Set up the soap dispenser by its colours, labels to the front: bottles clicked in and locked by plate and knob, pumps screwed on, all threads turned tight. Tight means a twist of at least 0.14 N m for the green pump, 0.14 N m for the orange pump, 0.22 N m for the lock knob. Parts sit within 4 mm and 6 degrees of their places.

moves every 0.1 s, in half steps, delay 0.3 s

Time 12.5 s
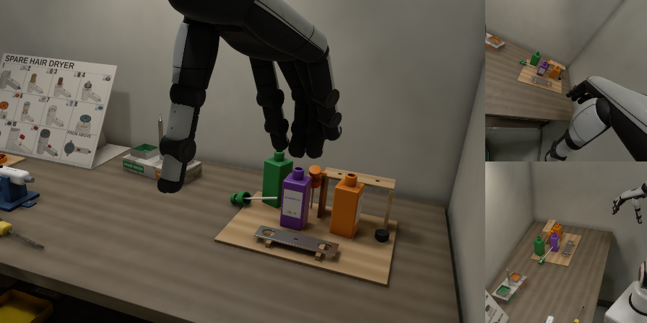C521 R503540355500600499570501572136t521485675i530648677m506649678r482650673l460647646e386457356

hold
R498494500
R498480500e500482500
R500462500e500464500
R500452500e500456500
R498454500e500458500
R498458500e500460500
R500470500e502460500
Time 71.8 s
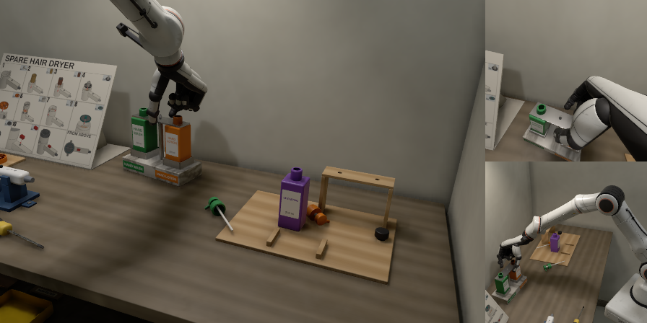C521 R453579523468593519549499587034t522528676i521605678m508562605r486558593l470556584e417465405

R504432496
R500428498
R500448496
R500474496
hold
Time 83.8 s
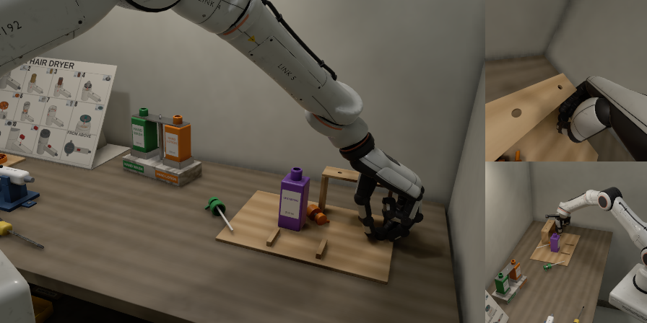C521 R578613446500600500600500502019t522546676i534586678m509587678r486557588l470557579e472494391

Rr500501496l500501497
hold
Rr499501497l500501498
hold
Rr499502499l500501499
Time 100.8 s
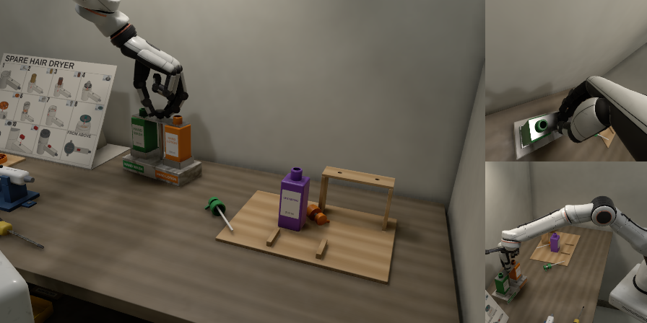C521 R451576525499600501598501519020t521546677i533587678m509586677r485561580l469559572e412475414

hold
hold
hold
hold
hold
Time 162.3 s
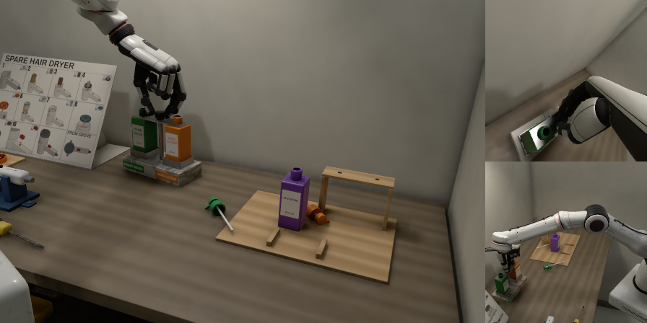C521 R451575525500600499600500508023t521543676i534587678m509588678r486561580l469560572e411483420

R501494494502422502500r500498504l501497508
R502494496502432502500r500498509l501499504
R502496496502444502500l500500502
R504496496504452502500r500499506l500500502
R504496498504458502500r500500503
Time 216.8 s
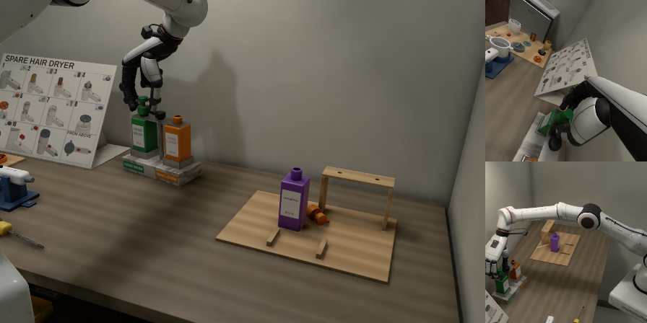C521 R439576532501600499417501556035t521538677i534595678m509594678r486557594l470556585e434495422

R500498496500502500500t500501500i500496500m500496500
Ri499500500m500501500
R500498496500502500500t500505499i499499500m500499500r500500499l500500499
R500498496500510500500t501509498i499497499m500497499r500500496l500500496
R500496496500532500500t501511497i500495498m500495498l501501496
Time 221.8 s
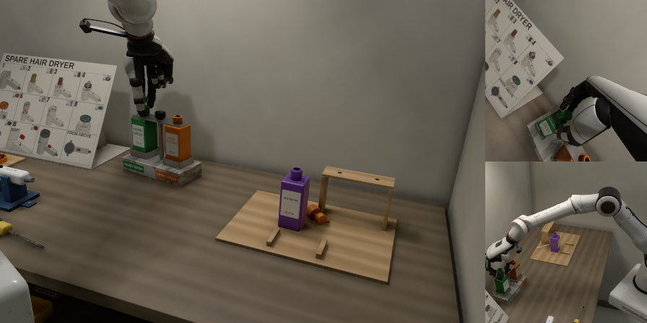C521 R439574532501600499496501600039t521536677i534597678m509596678r486557594l470555584e420469406

R500500498500434502500
R502504498500428502500
R502506498500432504500
R500504496498438504500
R500502496498458504500
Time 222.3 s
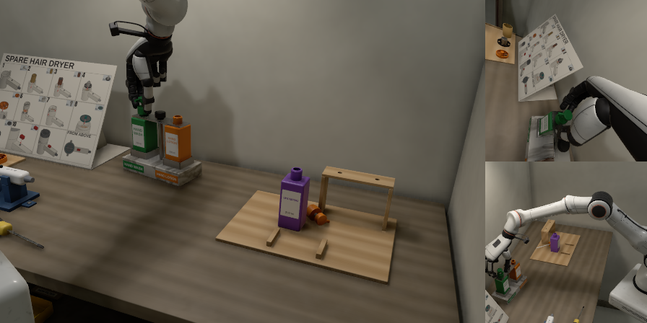C521 R439574532502600500444502583039t521536677i534597678m509596678r486557594l470555584e428477413

R500502496498484502500
hold
hold
R500498496
hold
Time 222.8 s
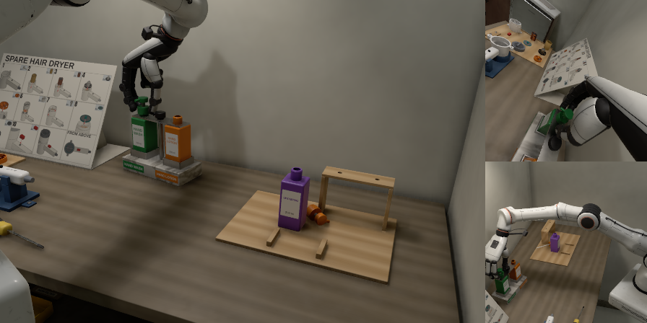C521 R439576532501600500417501555039t521536677i534597678m509596678r486557594l470555584e434495422

Rt500505500i500496500m500496500
Rt500506500i500495500m500495500
R500498496500502500500t500506500i500495500m500495500
Rt500505500i500495500m500495500
R500496498500502500500t500505500i500495500m500495500
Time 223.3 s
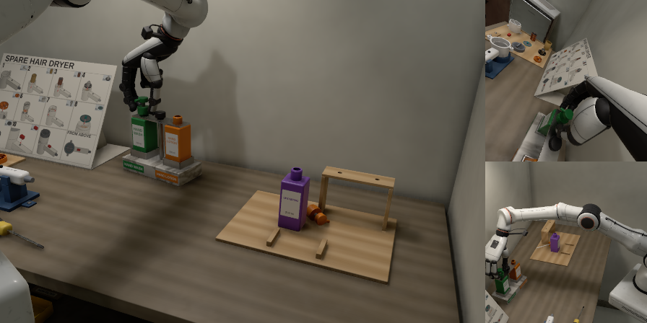C521 R439576532500600499417501556034t521539677i534594678m509594678r486557594l470555584e434495422

Rt500500499i500495500m500499500
R500498498502502500500t500504498i499499499m500499499
R500498496502504500500t501509498i499498499m500497499r500500497l500501498
R502496496500510500500t501511498i499498499m500497499r500500496l501501496
R500496498500532500500t501509498r500500496
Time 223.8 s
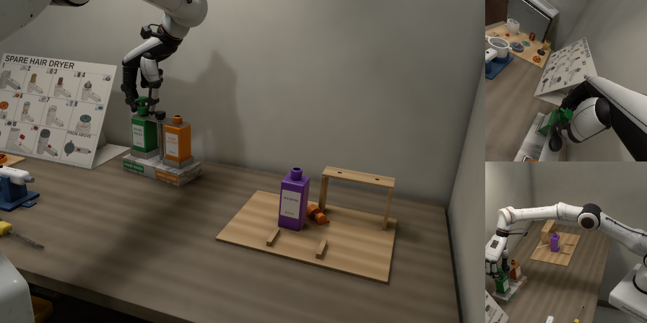C521 R439576532500600499418501557026t521542677i534588679m509590678r486557594l470555584e434495422

R498496498500554500500r500500496l501501496
R498496496502568500500i499496499m500497499r500500496l501501497
R498496496502572500500t501510498m500496499r500501496l501501497
R498496496502568498500t501511497m499496498r500501496l500501497
R500498498502558498500i500496499r500501496l500501497
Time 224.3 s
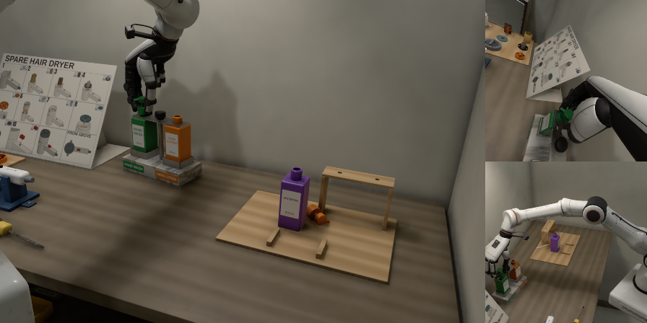C521 R439576532500600498439501579024t521544677i534589678m509589678r486557588l470557579e431485417

R498496498500550498500r499501496l500501497
R500496498500544496500r499501497l500501497
R498496498500540496500
R498496498500538498500i499495499r500502498
R498496498500538498500
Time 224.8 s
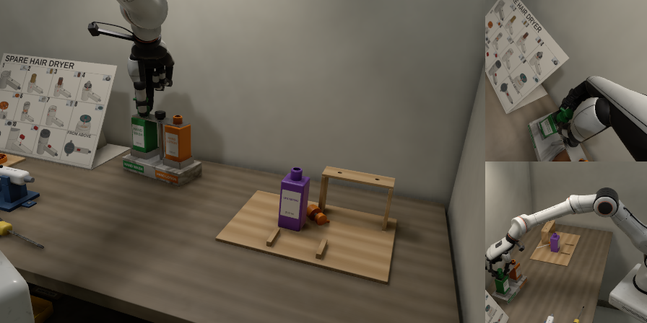C521 R438576532499600499492501600023t521544676i534589678m508589677r486558582l470558574e423471408

R500496498500536496500
R498496498500536496500
R498496498500540498500
R498498498500542498500
R500498498498550498500
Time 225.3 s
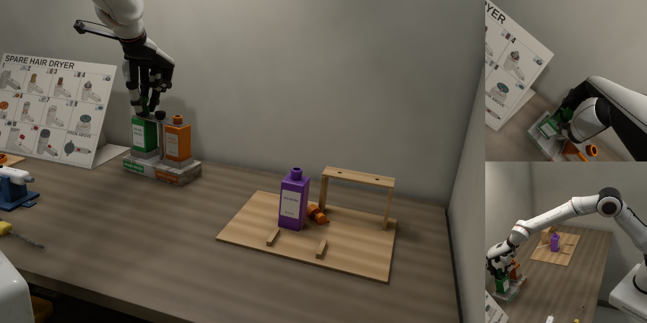C521 R438576532499600499528501596023t521544676i534589678m508589677r486560580l469559573e418468406

R500496498498556498500
R500498498498564496500
R500498498498574496500
R500498500498578496500
R500498500498572496500
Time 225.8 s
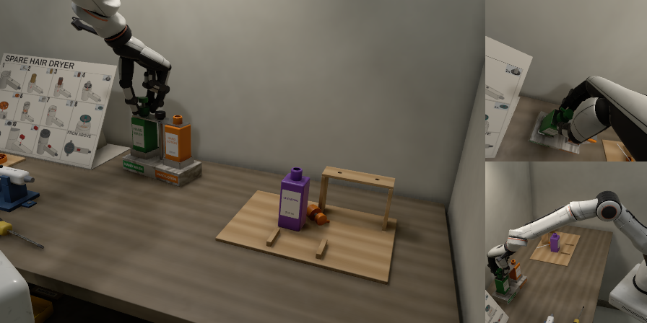C521 R438576532498600500569501573023t521544676i534589678m508590678r486560580l469559573e412469408

R500498498498558498500
R500498496498534498500
hold
hold
hold
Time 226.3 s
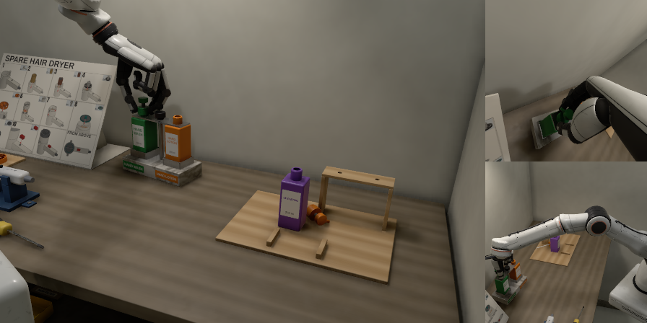C521 R438576532500600500598500518023t521544676i534589678m508589677r486560580l469559573e406483420

hold
hold
hold
R502496496
hold
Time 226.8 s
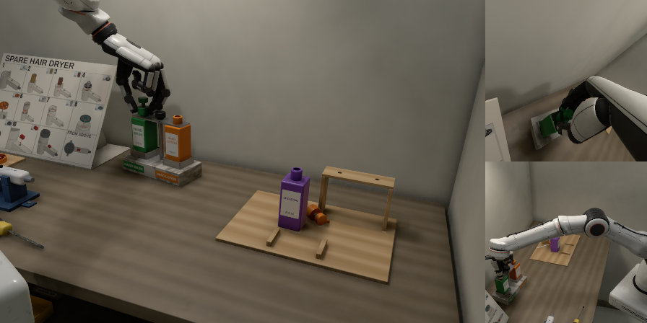C521 R438576532500600499599500517023t521544676i534589678m508589677r486560580l469559573e406485421

hold
R500496496500504500500t501507499i499497499m500497500
Rt500502500i500499500m500499500
R500494496500478500500t500499500i500501500m500501500
R502490496500450502500t500499500i500501500m500502500
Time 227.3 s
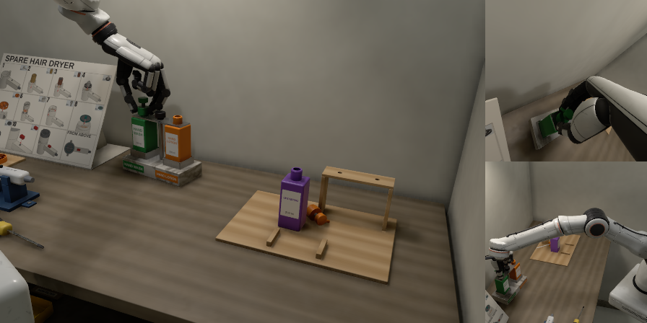C521 R438576532500600499599500517024t521544676i534589678m508589677r486560580l469559573e406485421

R502488496502432502500t500498500i500502500m500502500
R502488496502420500500t500498500i500502500m500503500
R499490494502422500500t500495500i500507500m500506500r500499502l500499502
R500492496502432502500i500505500m500504500
R500496496502438504500m500503500r500498508l501497507
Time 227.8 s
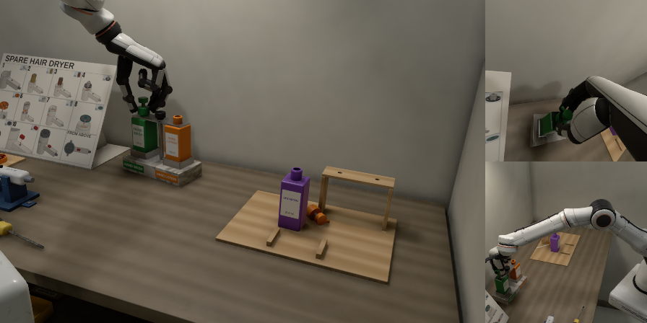C521 R438575532500600498585501553029t521541677i534591678m508591678r486560580l469559573e408476415

R502496496502446502500l501498505
R504494498504454502500m501501500r500499504
R502496498502458502500r500500503l500500502
R502496498502462502500r500500503l500500502
R502496498502462502500l501500502
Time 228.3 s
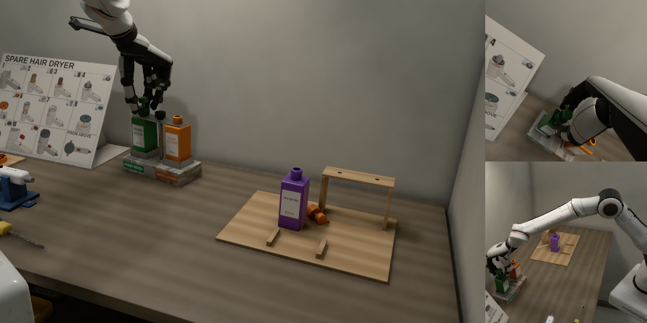C521 R438574532501600498540501592038t521537677i534596678m508597678r486558588l469556579e414468406

R502496496502462502500r500500503l501500502
R502496498502460504500r500500503l501500502
R502496498500460504500l500500503
R502498498500456502500r500499501
R500496500502448502500
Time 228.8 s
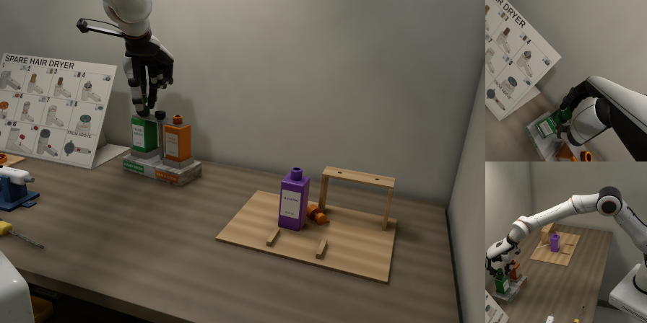C521 R438574531501600499504501600039t521536677i534596678m509597678r486558592l470556582e419468406

R500498498502442502500
R502500498500434502500
R502504498500428504500
R500506500500430504500
R500506498500438502500
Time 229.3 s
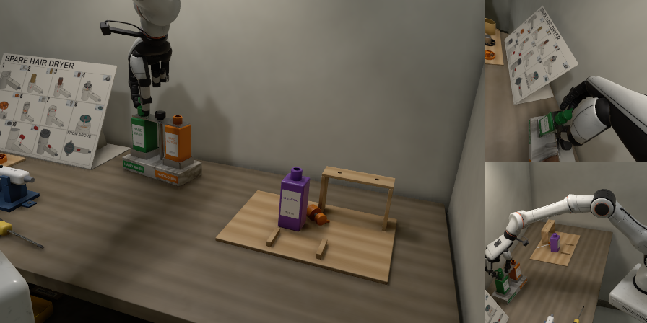C521 R439574532502600499456501590039t521536677i534596678m509597678r486557593l469556585e426474410

R500504496498458502500
hold
hold
R500496496500500502500
hold
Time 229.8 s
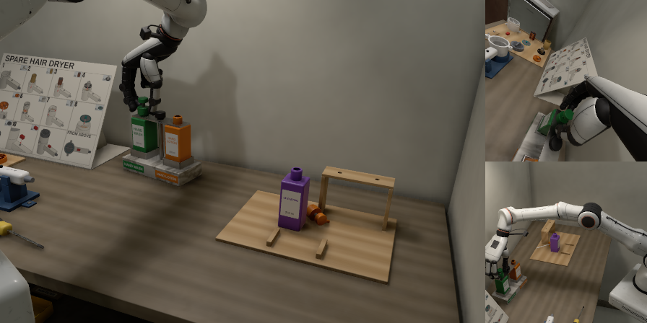C521 R439576532501600500417501556039t521537677i534596678m509597678r486557593l469556585e433493421

Rt500502500i500497500m500499500
Rt500506500i500493500m500495500
R500498498500502500500
Rt500506500i500493500m500495500
R500498496500502500500t500505500i500493500m500495500
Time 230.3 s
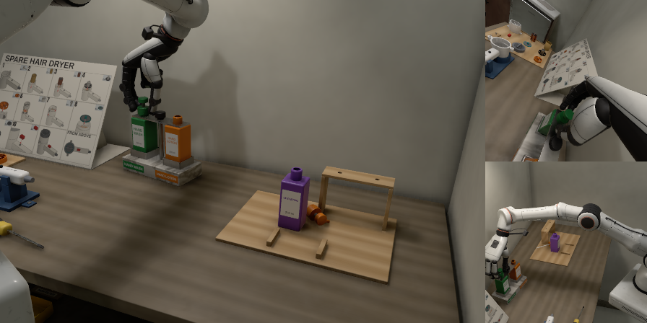C521 R439576532500600500417500556036t521538677i534595679m509596678r486557593l469556585e434495422

Rt500500499i499498500m500495500
R500498498500502500500t500502499i499496499m500499500
Rt501507498i499495498m500498499r500500499l501500499
R502498496500504498500t501511498i499494498r500500496l501500496
R502498496500520498500m499498498
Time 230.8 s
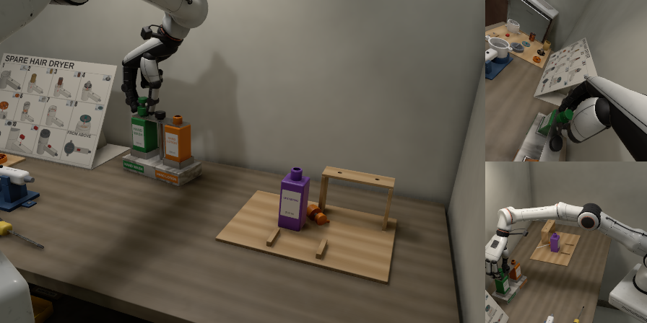C521 R439576532500600499418500557026t521542677i534588679m509590679r486557593l469556585e434494422

R500496496502544500500i499493498m499497498r500500496l501501496
R500496496502562500500r500500496l501501496
R500496496502574498500t502510498m500496499r500500496
R500496498502572498500t502511498i498492498r499501496l500501497
R500496496502562498500t502511497r499501496l500501497
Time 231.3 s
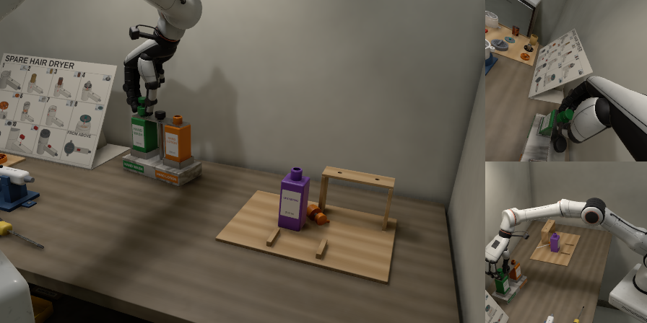C521 R439576532500600499434501575023t521544677i534588679m508590677r486557589l470557580e432487418

R500498496502554498500r500501496l500501497
R500498498500546498500t502510497r500501497l500501497
R500496498500542498500
R500496496500540498500r499502498l500501498
R500496496500538496500
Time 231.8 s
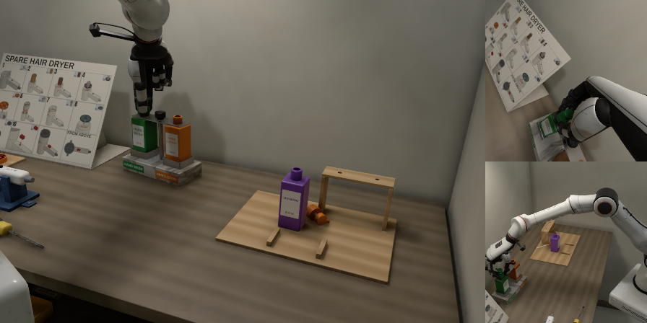C521 R438576532499600499488501599023t521545677i534588679m509590678r486557582l470558574e423471408

R500498498500536498500
R500498496500536498500r500502499
R500498496500538498500
R500498496498540498500
R500498496498546498500
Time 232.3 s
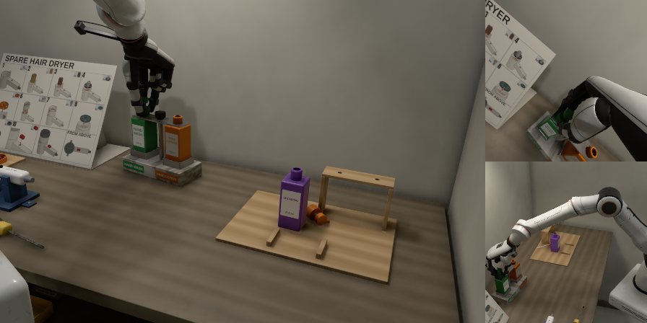C521 R438576532499600500525501597023t521544677i534587679m509589678r486559580l469560572e418468406

R500498496498554498500
R500498496500560498500
R500498498498570498500
R500498498498578498500
R500498496498576498500
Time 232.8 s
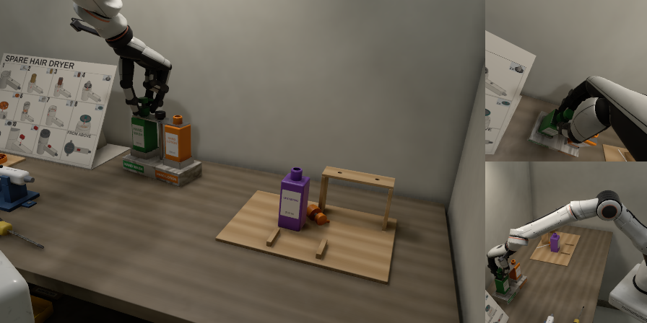C521 R438576532499600500564501577023t521544676i534588679m509589678r486561579l469560572e413469408

R500498496498568498500
R500498496496546498500
R500498496496520500500
R499498494498504500500
hold
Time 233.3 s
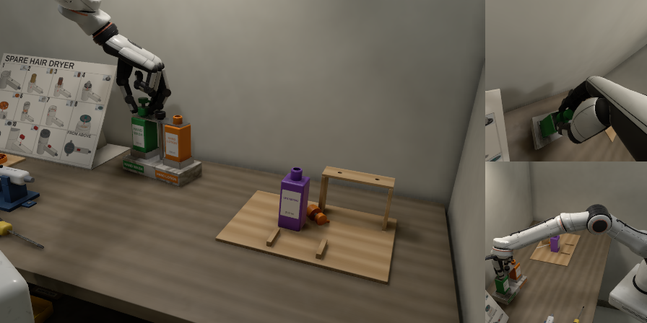C521 R438576532500600501598500521023t521544677i534587679m509589678r486561579l469559572e407481419

Rt503510498
R500498496500502500500t501505499i499496499m500498499
R500498496500506500500t499500500i500501500m500501500
R500496496498488502500t500499500
R500492496498460502500t500499500i500502500m500502500
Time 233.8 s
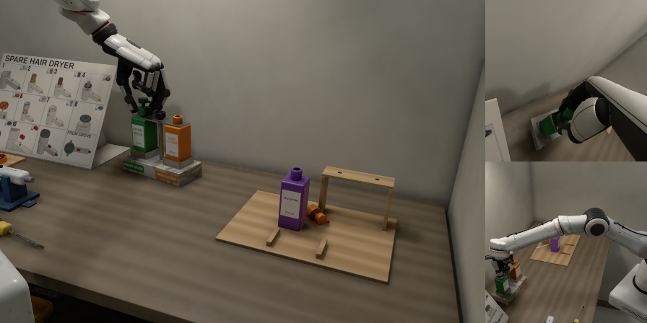C521 R438576532500600500599500516023t521544677i534587679m509589678r486561579l469559572e406485421

R501488494500438500500t500498500i500502500m500502500
R499486494502424500500t500497500i500503500m500503500
R500488496502420502500t500493499i499508499m500506500r500497504l500499502
R500492496502428502500t500495500i499506499r500497509l501497508
R500496496502436502500t500498500m500503500r500497509l501498505
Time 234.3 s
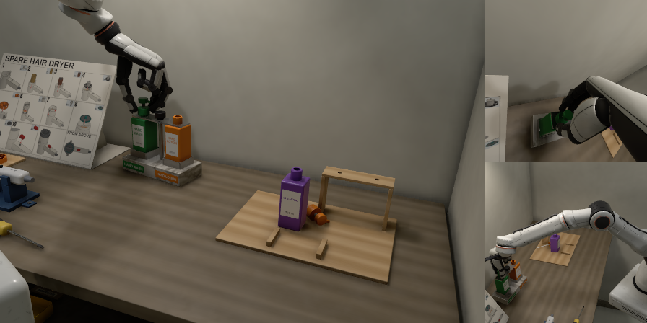C521 R438575532501600498588500547029t521541677i535591679m509592678r486561579l469559572e407478416

R500496496504442502500r500499504l501498508
R504494496504450504500r500500503l501499506
R504496496502458504500r500500503
R502496498502460502500r500500503
R502496498502462502500r500500503
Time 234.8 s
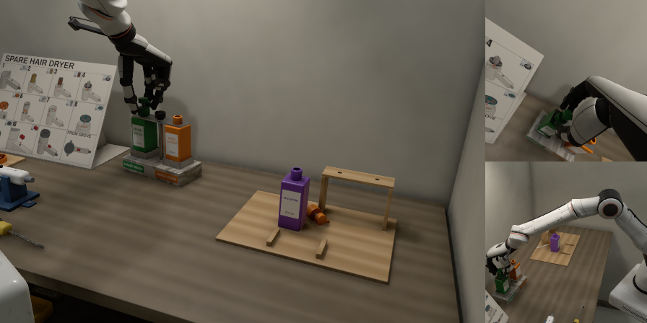C521 R438574532501600498543501590039t521536677i534597678m509597678r486557588l470556581e414468407

R502496498502462502500
R502496498502462502500
R502496498502460502500
R502496498500458502500
R502496498500450504500
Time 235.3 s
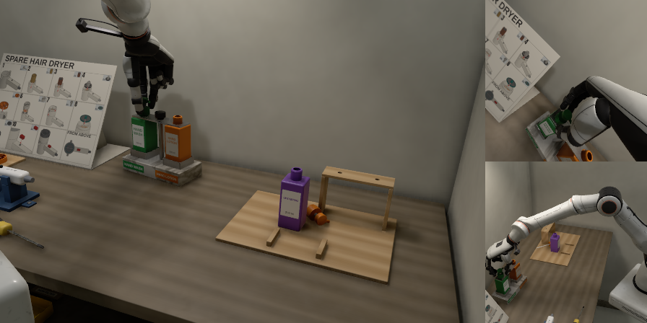C521 R438574531501600499507501600039t521536677i534597678m509597678r486557593l470556584e419468406

R502496498502446504500
R502500500502438502500
R500504500500428502500
R500506498500426504500
R502506498500434504500
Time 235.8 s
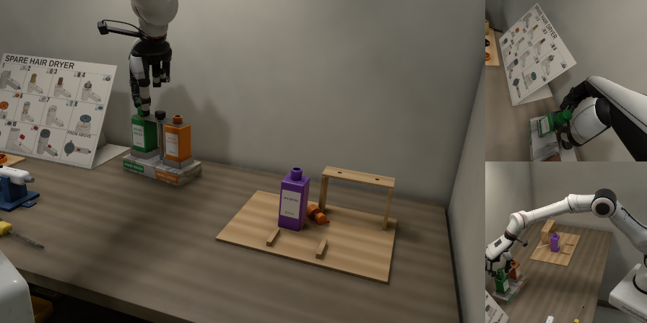C521 R439574531501600499461501592039t521536677i534597678m509597678r486557593l470556584e425473409

R502504498500450502500
R502504496500474502500
hold
hold
R500498498
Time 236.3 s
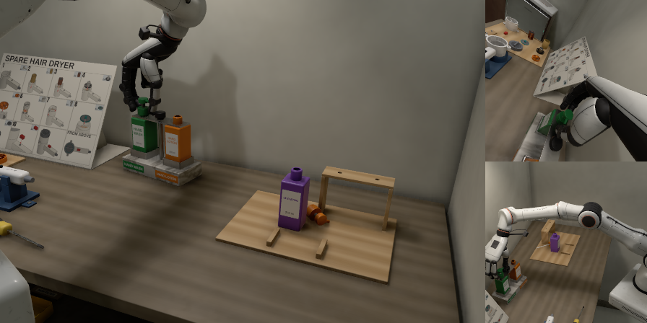C521 R439576532501600500417501556039t521536677i534597678m509597678r486557593l470556584e433493421

Rt500504500i500495500m500496500
Rt500505500m500495500
Rt500505500i500495500m500495500
Rt500504500i500495500m500495500
Rt500499500i500495500m500495500
